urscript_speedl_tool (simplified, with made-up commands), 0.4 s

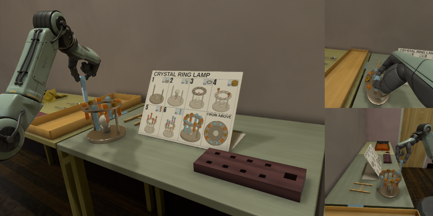R -319 125 899, -35 85 38, 73 0 68, 5, tips 20 39 148, 21 73 150, 8 54 76, -13 52 67. Base. Camera 397, -3 29 96, 100 9 0

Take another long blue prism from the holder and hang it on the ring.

speedl(in_tool([-0.006, -0.003, 0.035, 0.02, 0.00, -0.02]), a=5)
rq_move(255)
set_thumb([-0.004, -0.002, 0.002])
set_index([0.000, 0.000, 0.000])
set_middle([0.000, 0.000, 0.000])
set_ring([0.000, 0.000, 0.000])
set_base([0.000, 0.000, 0.000])
